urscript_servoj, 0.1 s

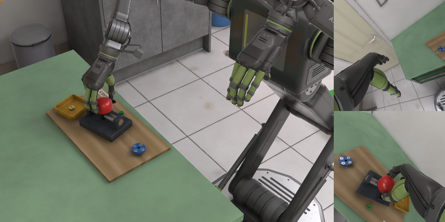R joints 114 66 -123 114 -114 48 -132, 497 -282 925, 1 0 -100, 98 18 0, 54, tips 15 12 125, 24 82 126, 6 81 126, -10 41 66, -21 39 59. L joints 125 54 -77 122 95 -100 68, 378 189 1184, 0 0 -100, -100 0 0, 96, tips 15 12 123, 21 -106 124, 4 -106 125, -13 -107 122, -28 -104 102. Torso joints 382. Base. Camera 1082 761 1847, -48 -60 -63, -76 65 -3
servoj([1.9822, 1.1455, -2.1398, 1.9870, -1.9812, 0.8330, -2.3010]) # right
rq_move(111) # right
set_thumb([0.015, 0.012, 0.125]) # right
set_index([0.024, 0.082, 0.126]) # right
set_middle([0.006, 0.081, 0.126]) # right
set_ring([-0.010, 0.041, 0.066]) # right
set_little([-0.021, 0.039, 0.059]) # right
servoj([2.1758, 0.9389, -1.3357, 2.1217, 1.6545, -1.7534, 1.1882]) # left
rq_move(0) # left
set_thumb([0.015, 0.012, 0.123]) # left
set_index([0.021, -0.106, 0.124]) # left
set_middle([0.004, -0.106, 0.125]) # left
set_ring([-0.013, -0.107, 0.122]) # left
set_little([-0.028, -0.104, 0.102]) # left
set_torso([0.382])
set_base([0.000, 0.000, 0.0000])

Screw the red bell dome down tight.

servoj([1.9200, 1.0848, -2.0631, 2.0353, -2.1390, 1.0771, -1.8555]) # right
rq_move(151) # right
set_thumb([0.015, 0.016, 0.125]) # right
set_index([0.024, 0.081, 0.126]) # right
set_middle([0.006, 0.078, 0.125]) # right
servoj([2.1757, 0.9397, -1.3356, 2.1223, 1.6545, -1.7532, 1.1881]) # left
set_base([0.000, 0.000, -0.0001])
